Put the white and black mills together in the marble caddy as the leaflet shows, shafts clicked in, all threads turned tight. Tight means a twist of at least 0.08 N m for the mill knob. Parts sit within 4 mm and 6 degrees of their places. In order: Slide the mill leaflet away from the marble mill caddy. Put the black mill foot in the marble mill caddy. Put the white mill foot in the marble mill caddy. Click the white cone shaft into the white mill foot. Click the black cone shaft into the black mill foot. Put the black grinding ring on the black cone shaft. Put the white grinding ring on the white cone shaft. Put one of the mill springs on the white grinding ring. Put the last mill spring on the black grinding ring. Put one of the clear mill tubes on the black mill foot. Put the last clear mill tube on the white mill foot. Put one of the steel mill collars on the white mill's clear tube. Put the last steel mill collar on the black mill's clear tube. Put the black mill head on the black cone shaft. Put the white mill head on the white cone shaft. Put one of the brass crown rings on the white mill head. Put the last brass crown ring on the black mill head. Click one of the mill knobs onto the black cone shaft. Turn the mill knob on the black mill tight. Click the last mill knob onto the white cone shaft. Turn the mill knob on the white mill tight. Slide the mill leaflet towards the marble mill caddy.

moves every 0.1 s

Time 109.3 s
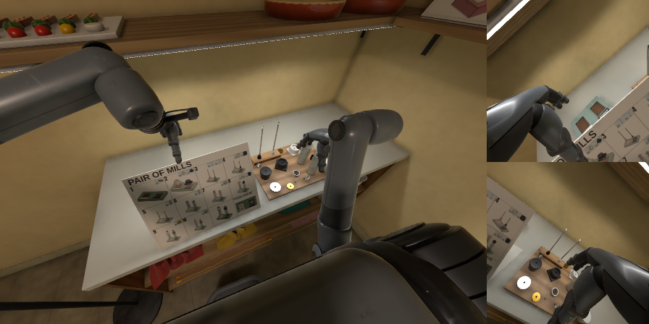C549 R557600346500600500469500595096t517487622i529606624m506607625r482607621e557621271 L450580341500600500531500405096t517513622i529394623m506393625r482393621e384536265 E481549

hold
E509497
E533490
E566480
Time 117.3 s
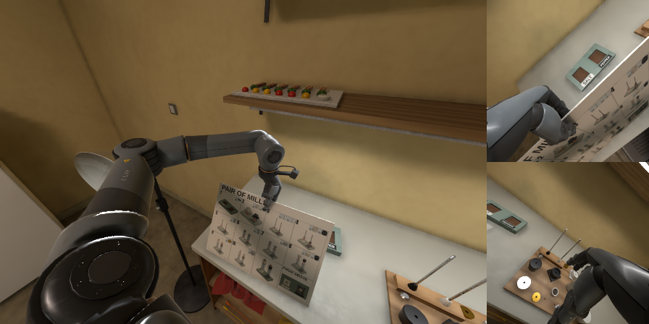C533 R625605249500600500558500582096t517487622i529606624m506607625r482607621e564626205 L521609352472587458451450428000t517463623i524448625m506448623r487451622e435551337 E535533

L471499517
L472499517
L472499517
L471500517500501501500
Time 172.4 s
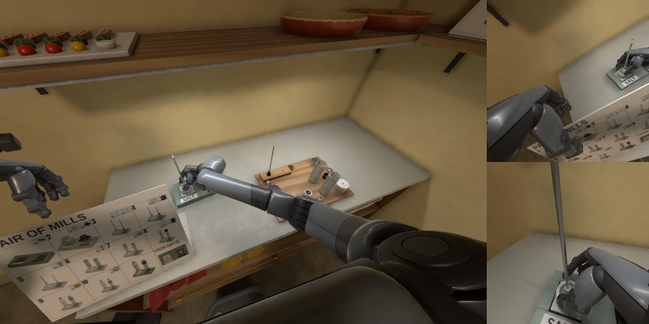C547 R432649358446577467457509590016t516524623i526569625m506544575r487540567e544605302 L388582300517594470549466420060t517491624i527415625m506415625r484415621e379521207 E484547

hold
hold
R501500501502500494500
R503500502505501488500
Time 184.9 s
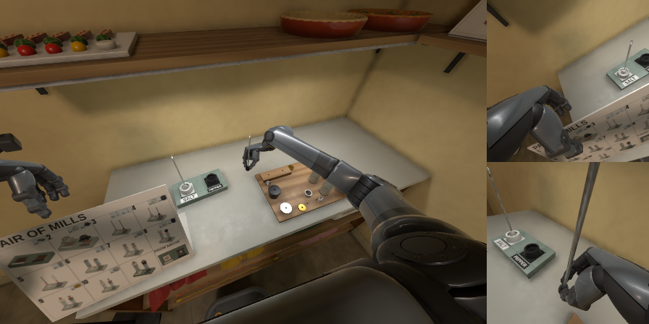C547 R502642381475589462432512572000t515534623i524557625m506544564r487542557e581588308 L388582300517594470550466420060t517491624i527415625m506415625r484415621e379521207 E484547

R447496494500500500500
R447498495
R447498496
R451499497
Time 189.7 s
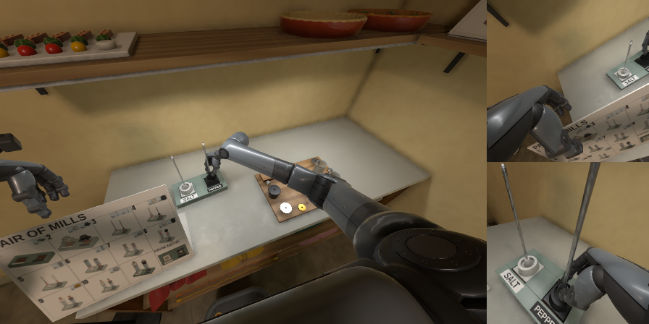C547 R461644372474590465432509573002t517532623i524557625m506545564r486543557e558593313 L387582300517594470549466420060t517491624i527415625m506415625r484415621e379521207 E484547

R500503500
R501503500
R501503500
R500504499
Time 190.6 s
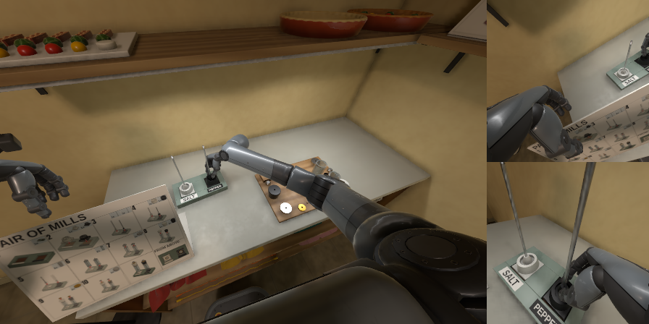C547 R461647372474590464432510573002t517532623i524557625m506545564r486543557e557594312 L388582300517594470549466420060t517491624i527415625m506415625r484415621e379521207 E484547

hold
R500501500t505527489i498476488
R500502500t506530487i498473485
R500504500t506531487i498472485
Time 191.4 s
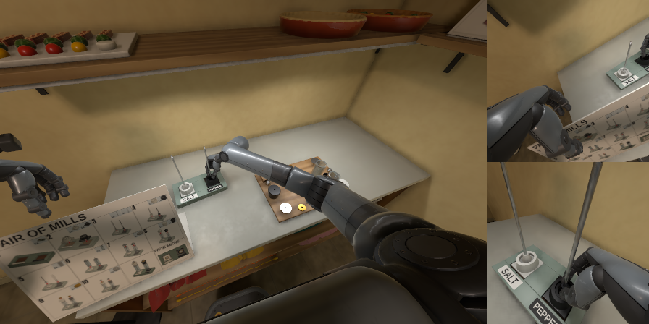C547 R461649373474590465432509573000t516534623i524557625m506545564r486543557e556595313 L387582300517594470550466420060t517491624i527415625m506415625r484415621e379522207 E484547

R500507500
R500509500
R500510500
R500512500500500499500
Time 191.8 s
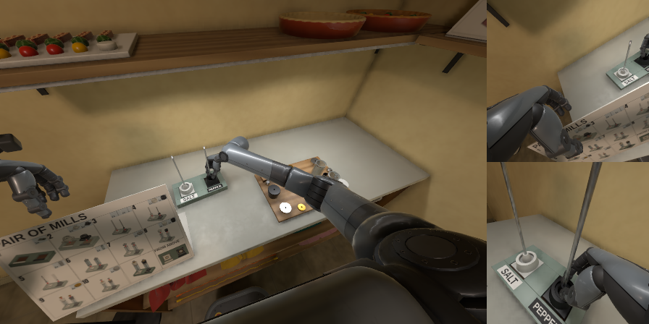C547 R460649373474590465432509573001t516534623i524557625m506545564r486543557e556595313 L387582300517594471550466420060t517491624i527415625m506415625r484415621e379522207 E484547

R500514500
R500516499t505530487
R500517499
R500519500
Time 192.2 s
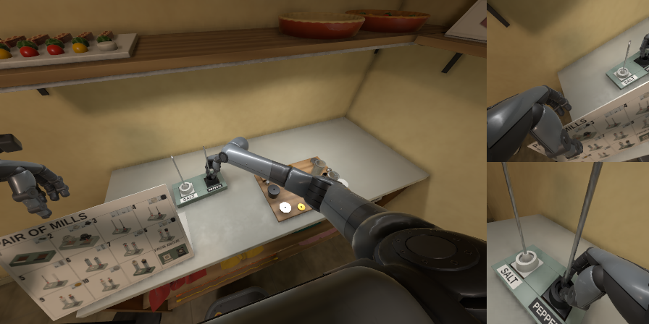C546 R460650374474590465432508573001t516533623i524556625m506545564r486543557e555595314 L387581301517594471550466420060t517491624i527415625m506415625r484415621e378522208 E484547

R500521500
R501523500
R499503504499500500500
hold
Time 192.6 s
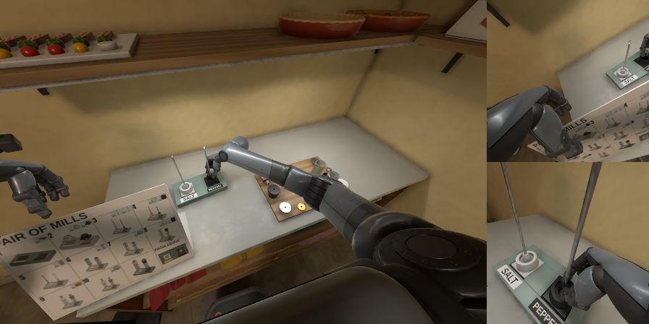C547 R460649374474590465432509573001t515533623i524555624m506545564r486543557e555594313 L387582300517594471550466420060t517491624i527415625m506415625r484415621e379521208 E484547

R498504503
hold
hold
hold
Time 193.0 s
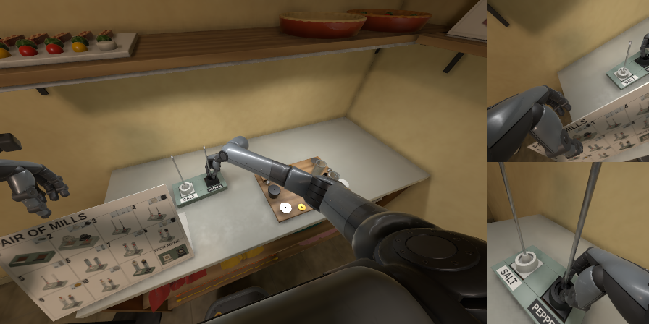C547 R460649373474590465432509573001t515532623i524554624m506545564r486543557e555595313 L387581300517594470550466420060t517491624i527415625m506415625r484415621e379522207 E484547

R499503502t503516495i499486494
Rt501500500i500501500
Rt500499500 L500501502
Rt500499500i500502500
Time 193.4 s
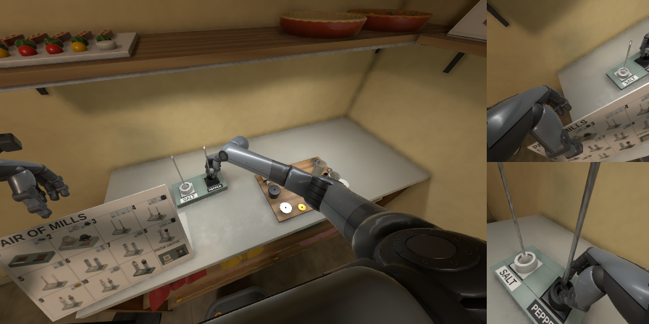C547 R460649373474590465432509573004t515530623i524556624m506545564r486543557e555595313 L388582300517594470550466420060t517491624i527415625m506415625r484415621e379522207 E484547

Rt499499500i500502500
R500503500t499498500i500503500
Rt500495500i501508500m500499504r500499504 L499501500
Rt501495500m500500506r500498506
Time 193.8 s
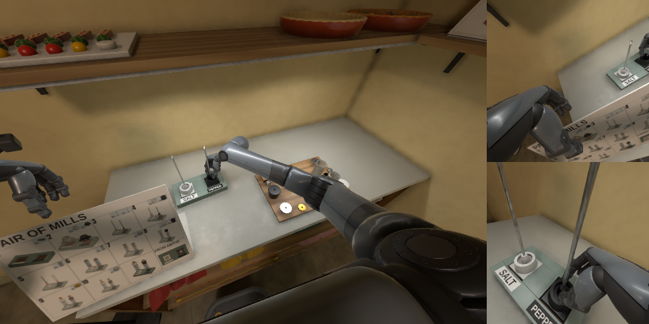C547 R460649374474590465432508573008t516528623i525562624m506544566r487542559e555594313 L387582300517594470550466420060t517491624i527415625m506415625r484415621e379522207 E484547

Rt501495500m500500506r500498507
R501501500t501495501i500503501m500500506r500499505 L501500501
R502497501i500503501m500499505r500500504
R503491503i500503501r500500502
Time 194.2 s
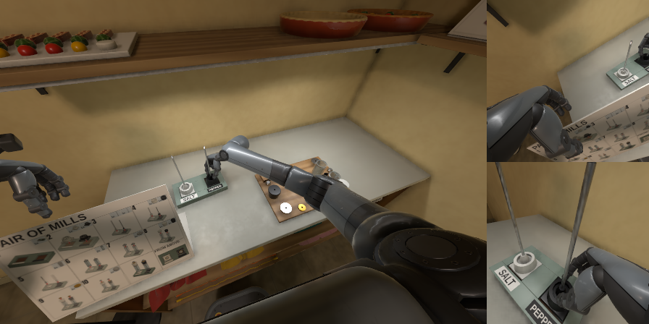C547 R461648374474590465432509573014t517524624i525566625m506544574r487540566e556594312 L388582300517594470549466420060t517491624i527415625m506415625r484415621e379522207 E484547

R507486509t500501500m500500502
R513485513t500503500i500500499 L500500499
R526490514501502499500i500499500
R538496513502503499500t499499500i500503500
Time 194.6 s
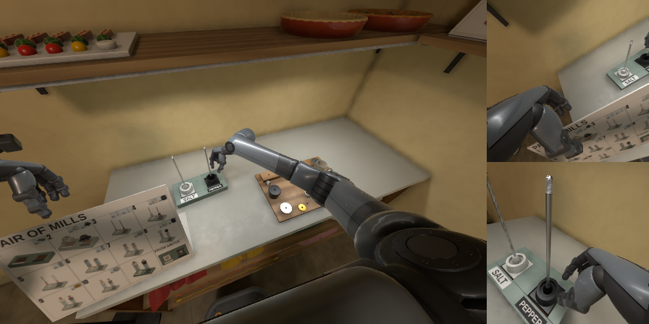C547 R470643379474590466433508574013t517526624i525566625m506544575r487540566e560592314 L388582300517594470549466420060t517491624i527415625m506415625r484415621e379521207 E484547

R546502514502502499500t500492500i501509500
R549505514502502499500t500490500i501510500 L501499500
R551506515501502498500
R550505516501501498500
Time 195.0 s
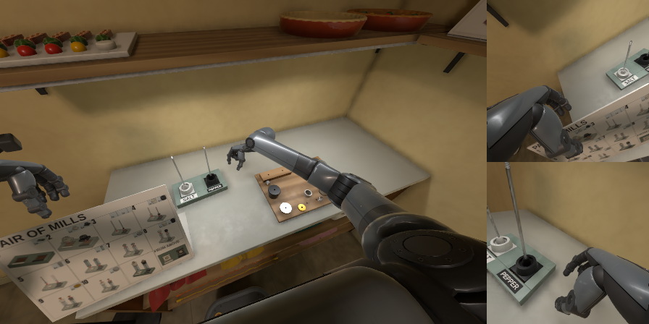C547 R491645386475592469436508576027t517517624i526576625m506544575r487540566e571591311 L388582300517594470550466420060t517491624i527415625m506415625r484415621e379521207 E484547

R549504516502500499500
R550503516e518491498
R551502516501500499500e516489500
R551501516
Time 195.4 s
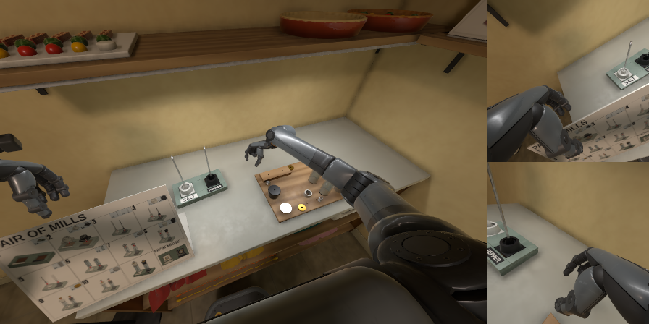C547 R513647393476593472436507576028t517516624i526576625m506544575r487540566e579588310 L388582300517594470549466420060t517491624i527415625m506415625r484415621e379521207 E484547

R551501514501500499500
R550500513
R551500511501500499500
R552500509
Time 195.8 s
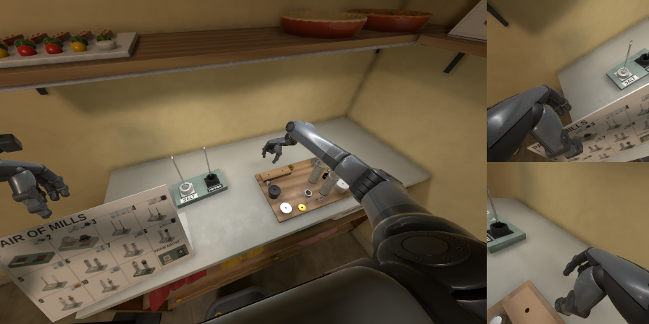C547 R536647399477594473436506576028t517516624i526576625m506544575r487540566e583585310 L388582300517594470549466420060t517491624i527415625m506415625r484415621e379521207 E484547

R552500506501501499500
R552500503
R553500500500502499500
R553500498501502499500
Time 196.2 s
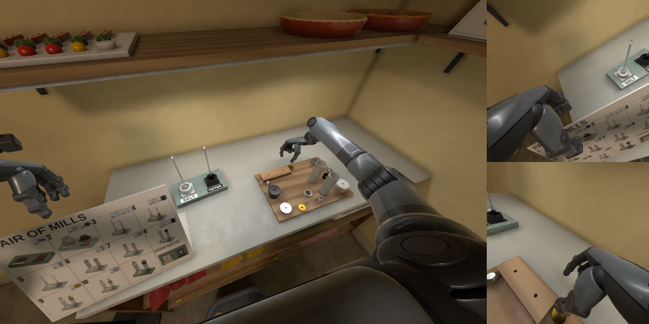C547 R559647400477594475438506578028t517516624i526576625m506544575r487540566e587582309 L388582300517594470549466420060t517491624i527415625m506415625r484415621e379521207 E484547

R553500495501502499500
R552501492501502499500
R551501489501502499500e514492493
R551501486500502498500
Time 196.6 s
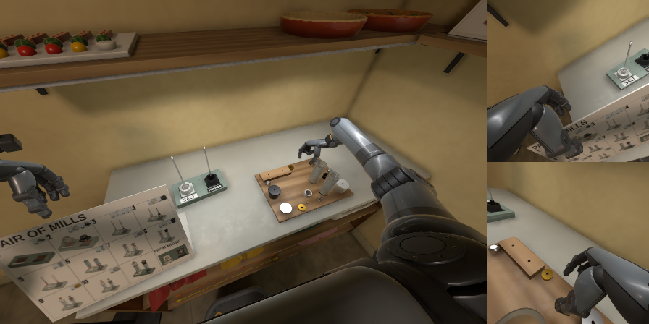C547 R582647396478595477440505580028t517516624i526576625m506544575r487540566e593579306 L388582300517594470549466420060t517491624i527415625m506415625r484415621e379522207 E484547

R550501483500502498500
R547502480501502499500
R541502479501501499500
R535503480501500499500
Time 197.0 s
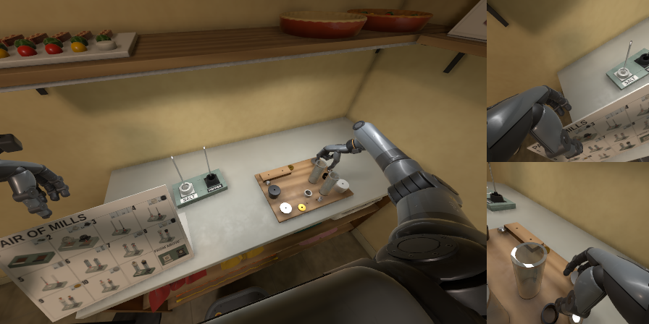C547 R602648388479595479442505581028t517516624i526576625m506544575r487540566e599578301 L388582300517594470549466420060t517491624i527415625m506415625r484415621e379522207 E484547

R524505484
R513506489
R505504495500500499500
R501501499
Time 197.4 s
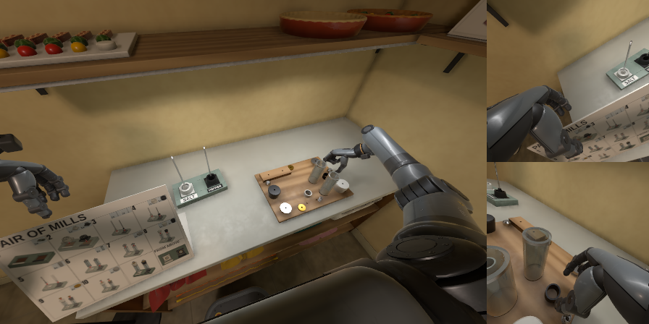C547 R607650384480596480442505581028t517516624i526576625m506544575r487540566e602578298 L388582300517594470549466420060t517491624i527415625m506415625r484415621e379522207 E484547

hold
hold
R498505497t500502500i500499500
R496511495500500501500
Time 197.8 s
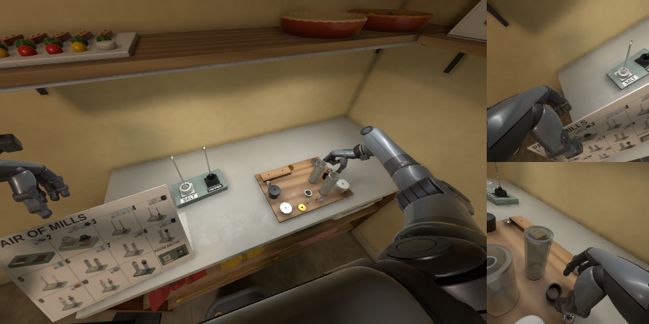C547 R607652383480596479442505581027t517517624i526576625m506544575r487540566e603578297 L388582300517594470549466420060t517491624i527415625m506415625r484415621e379522207 E484547

R496513495t500501500
R496513496
R497512496
R497511497t500503500i500497500
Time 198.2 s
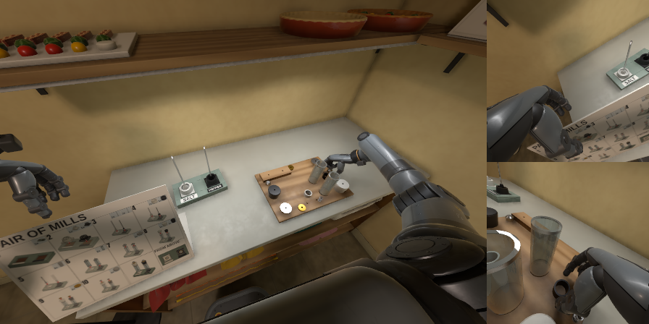C547 R605657381479596479442505581026t517518624i526575625m506544575r487540566e602581296 L388582300517594470549466420060t517491624i527415625m506415625r484415621e379522207 E484547

R499506499t500505500i500495500
R500502500
Rt500505500i500495500
Rt500505500i500495500
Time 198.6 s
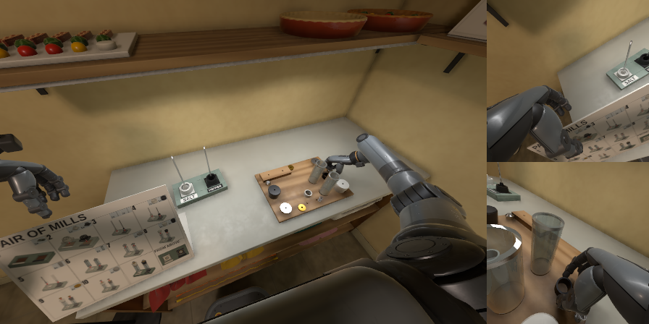C547 R605658381479596479442505581018t517523624i526570625m506544575r487540566e601582296 L388582300517594470549466420060t517491624i527415625m506415625r484415621e379522207 E484547

R500500500i500495500
Rt500502499i500497499
Rt501506498i500494498m500500498r500500498
Rt501511497i499490497m500500497r500500497
R500499500i499491498m500500497r500500497
R500492500t501510498i499491498m500500497r500500497
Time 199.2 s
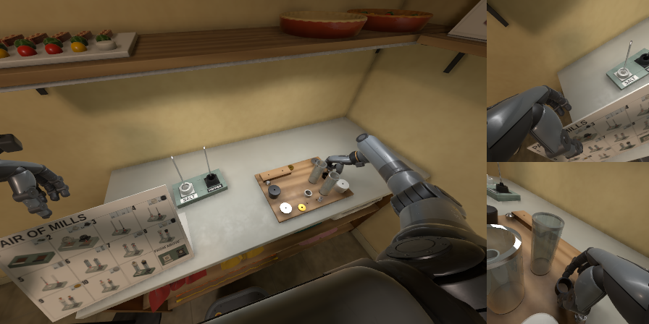C547 R605658381479596479442505581015t516525623i525568625m506544572r487540563e601582296 L388582300517594470550466420060t517491624i527415625m506415625r484415621e379522207 E484547

R500484501i499490498m500500497r500500497
R497476503m500500497r500500497e512487495
R492472507e510486498
R482469517m500500497r500501497
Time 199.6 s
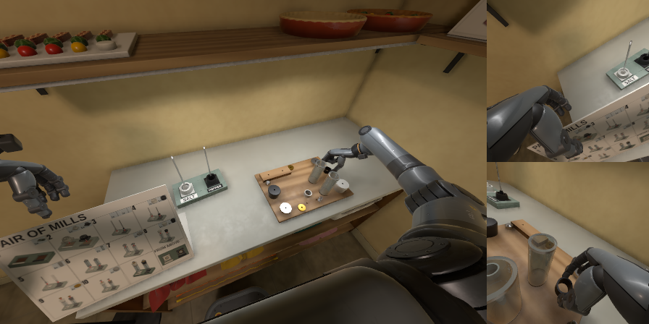C547 R602648384479596479442505581015t516524623i525568625m506544568r487540560e605577294 L388582300517594470550466420060t517491624i527415625m506415625r484415621e379522207 E484547

R470471525499501500500
R462476527499502500500t502510498m500500497r500501498
R457481525500502501500
R453482520500503501500m500501498r500501499
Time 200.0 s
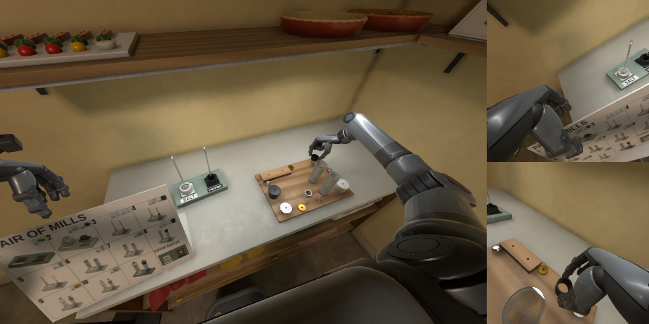C547 R588638394479595479444505582015t516524623i525568625m506544565r487542557e602575299 L388582300517594470549466420060t517491624i527415625m506415625r484415621e379521206 E484547

R451483513500504500500
R450482506500504500500
R450482500500504500500
R450482496501504500500
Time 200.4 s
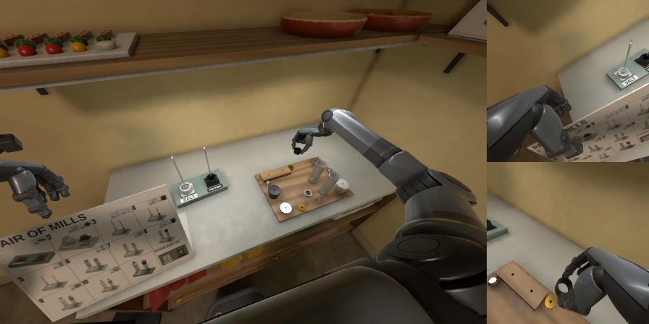C547 R563630397478595480449506586016t516524623i525568625m506545564r486542557e602575299 L388582300517594470550466420060t517491624i527415625m506415625r484415621e379522207 E484547

R450482492500503501500e505494497
R451481489500503501500
R452481488500503501500
R452481487500503500500
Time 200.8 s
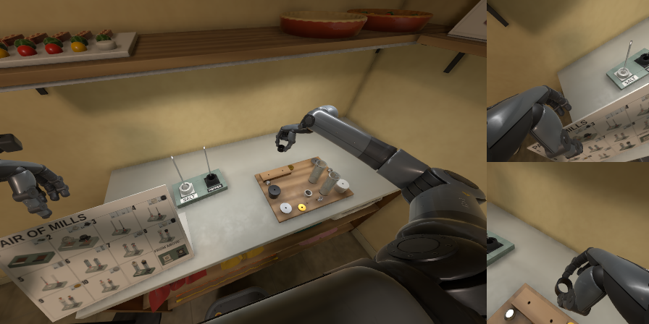C547 R544622393476595481453506588016t516524623i525568625m506545564r486542557e604573299 L388582300517594470549466420060t517491624i527415625m506415625r484415621e379522207 E484547

R451480486500503500500
R451481486
R451481486500502501500
R451482486500502500500
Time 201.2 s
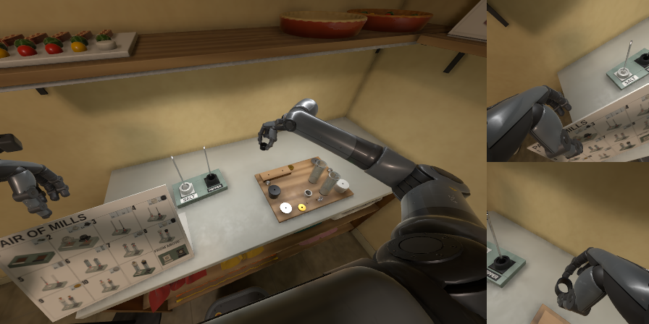C547 R519613386476595482456506590016t516524623i525568625m506545564r486542557e600574302 L388582300517594470549466420060t517491624i527415625m506415625r484415621e379522207 E484547

R451481487500502500500t503510498i499490497m500500499
R451481488500502500500
R450482488500502500500
R449483488500502500500
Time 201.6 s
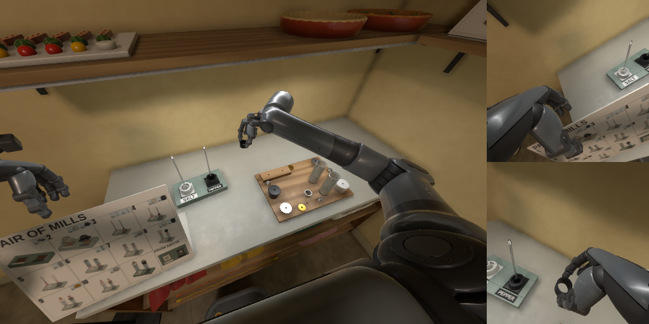C547 R498605380476596483459506591016t517524623i525568625m506545563r486542557e591576310 L388582300517594470550466420060t517491624i527415625m506415625r484415621e379522207 E484547

R449483489500503500500
R449483489500504500500
R451484489500504500500e464497519
R456486489501504500500e466496516
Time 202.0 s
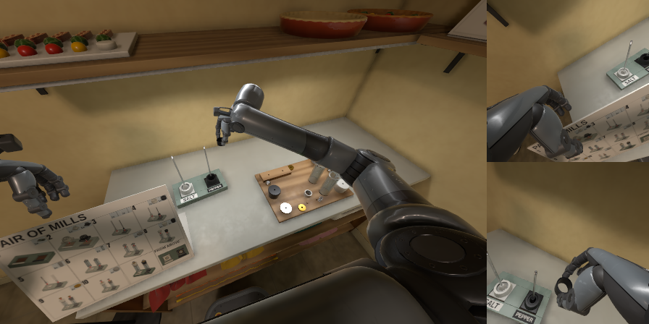C547 R476598375475596485465506593016t517524623i525568625m506545563r486542557e576576318 L388582300517594470550466420060t517491624i527415625m506415625r484415621e379522207 E484547

R461489490501505500500e470497512
R469492492500505501500
R477495493500505501500
R486504495
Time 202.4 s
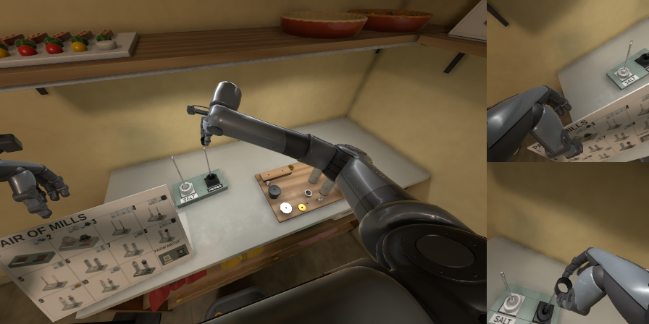C547 R464595372474596487471505596016t517524623i525568625m506545563r486542557e565575322 L388582300517594470549466420060t517491624i527415625m506415625r484415621e379522207 E484547

R491513497500502500500
R496520498
R499525500 L500500500
R501535500
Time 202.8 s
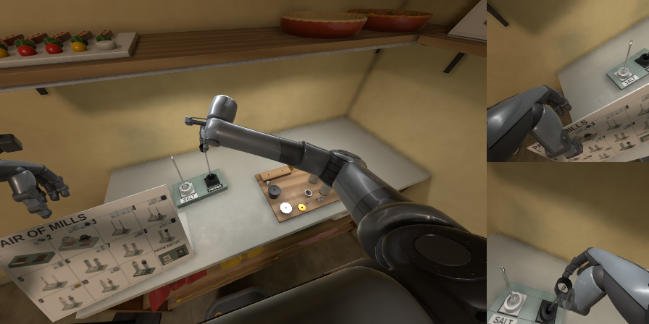C547 R461605372474596487473506596016t517524623i525568625m506545563r486542557e563579321 L388582300517594470549466420060t517491624i527415625m506415625r484415621e379522207 E484547

R501541500
R500544500
R500545500e501515491
R500546499e501514491
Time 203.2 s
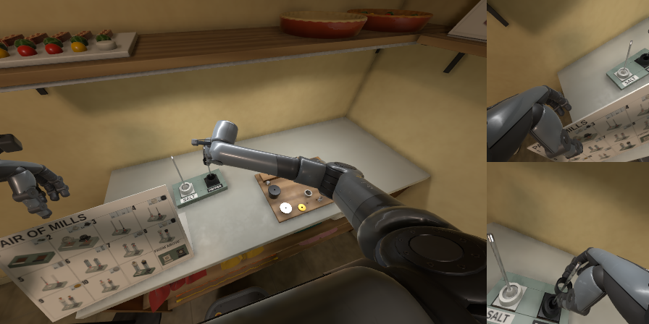C547 R461624372474596487473506596016t517524623i525568625m506545563r486542557e563586317 L387582300517594470550466420060t517491624i527415625m506415625r484415621e379522207 E484547

R501544500e499514491
R501543500
R501538500
R500530499
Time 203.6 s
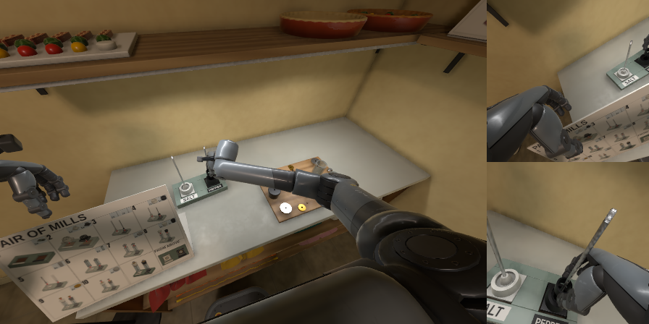C547 R461642372473595487473506596016t517524623i525568625m506545563r486542557e562592313 L387582300517594470550466420060t517491624i527415625m506415625r484415621e379522207 E484547

R500520500
R500509500
hold
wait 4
R501500500
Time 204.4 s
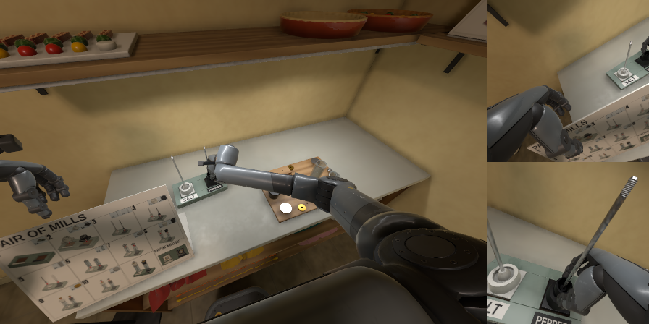C547 R461646372473595487473506596016t517524623i525568625m506545563r486542557e561594312 L387582300517594470549466420060t517491624i527415625m506415625r484415621e379522207 E484547

hold
hold
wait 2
R500500499
R500501498t501510498
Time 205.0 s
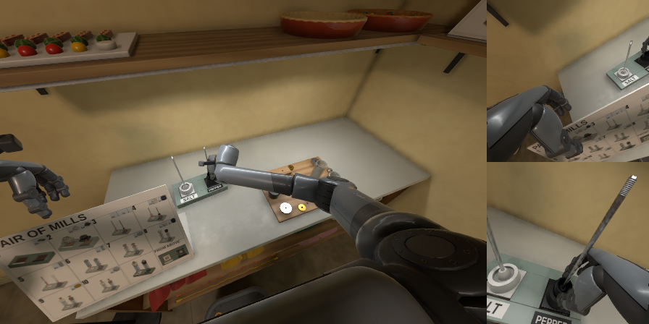C547 R462646371473595487473506596016t517524623i525568625m506545563r486542557e562594312 L388582300517594470549466420060t517491624i527415625m506415625r484415621e379522207 E484547

R500502498
R500503499
R500503500
R500503500
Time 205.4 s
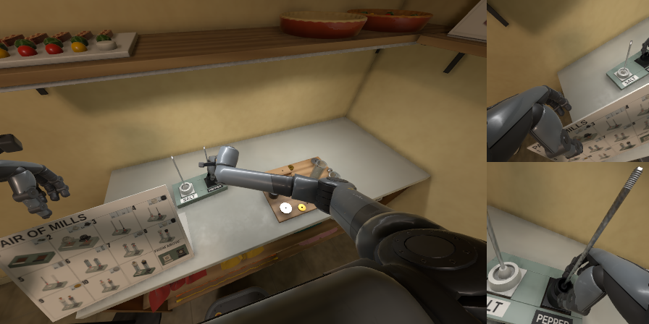C547 R461647371473595487473506596016t517524623i525567625m506545563r486542557e561595311 L387582300517594470549466420060t517491624i527415625m506415625r484415621e379522207 E484547

R500503500
R500503500
R501503500
R500500500
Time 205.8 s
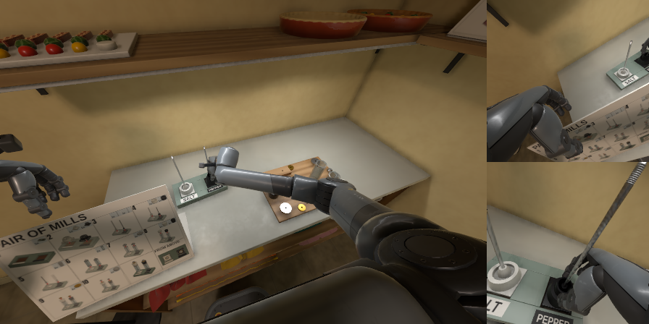C547 R461648371473595487473506596015t517524623i525568625m506545563r486542557e561595311 L387582300517594470550466420060t517491624i527415625m506415625r484415621e379522207 E484547

R500499500
hold
hold
hold
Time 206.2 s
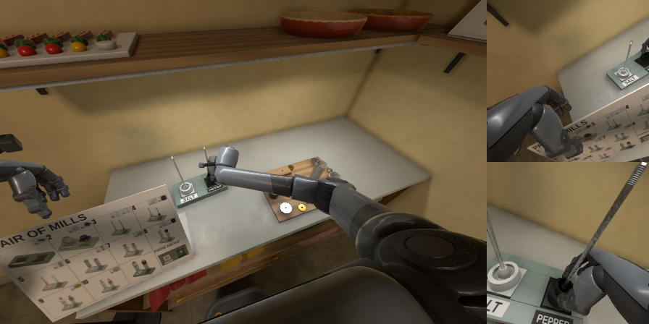C547 R461648371473595487473506596016t517524623i525567625m506545563r486542557e561595311 L387582300517594470549466420060t517491624i527415625m506415625r484415621e379522207 E484547

hold
R501500500
R501501500
R501502500
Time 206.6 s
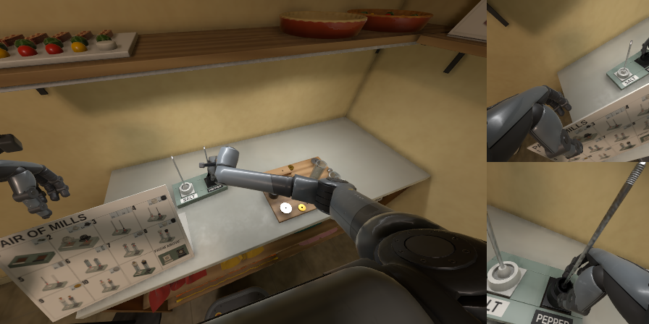C547 R462648371473595487473506596016t517524623i525568625m506545563r486542557e561595311 L387582300517594470549466420060t517491624i527415625m506415625r484415621e379522207 E484547

R501503500500500499500
hold
R500504499
hold
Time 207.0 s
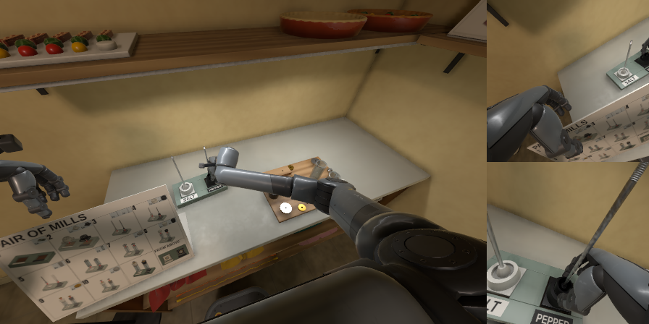C547 R462649371474596487473506596015t517525623i525568625m506545563r486542557e561595311 L387582300517594470549466420060t517491624i527415625m506415625r484415621e379522207 E484547

R500500500
hold
hold
hold
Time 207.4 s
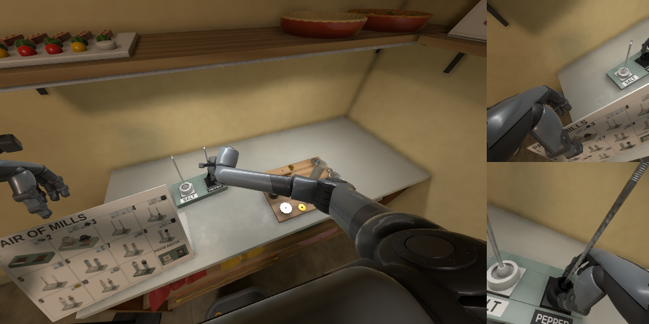C547 R462648371474596487473506596015t517525623i525568625m506545563r486542557e561595311 L388582300517594470549466420060t517491624i527415625m506415625r484415621e379522207 E484547

hold
hold
R501499499t502508499
Rt501503500i500496499
Rt500500499i500501500
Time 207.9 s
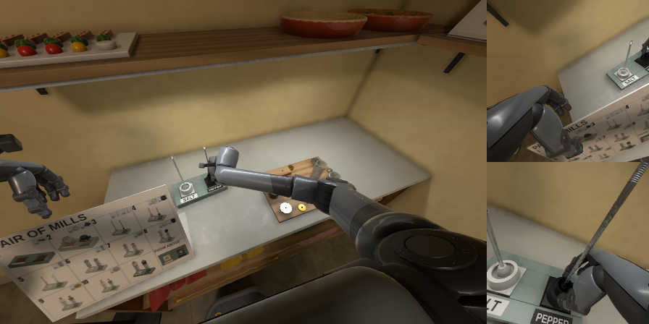C547 R462648371474596487473506596016t517524623i525568625m506545563r486542557e561595311 L388582300517594470549466420060t517491624i527415625m506415625r484415621e379522207 E484547

R500499500t500499500
Rt500499500i500502500
Rt500498500i500502500
Rt500496500i500504500
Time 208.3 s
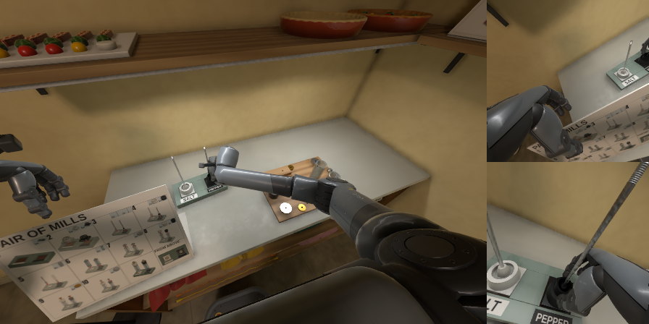C547 R462648371474596487473506596019t516522623i526571625m506545563r486542557e561595311 L387582300517594470549466420060t517491624i527415625m506415625r484415621e379522207 E484547

Rt500496500i500504500m500499505r500499504
Rt500497500m500498507r500499505
Rt500498500m500498507r500499505
Ri500501500m500500506r500499505
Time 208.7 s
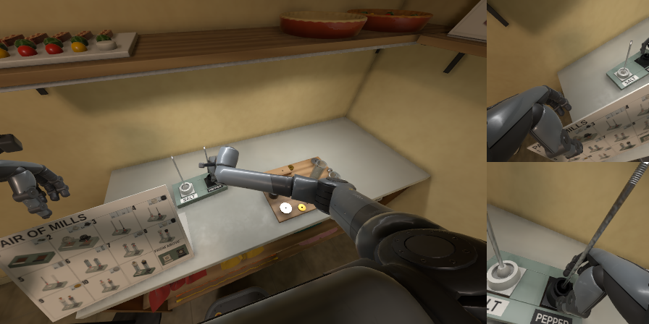C547 R462648371474596487473506596024t516519623i526574625m506543570r487541562e561595311 L387582300517594470549466420060t517491624i527415625m506415625r484415621e379522207 E484547

R499500500m500501505r500499505
hold
hold
hold
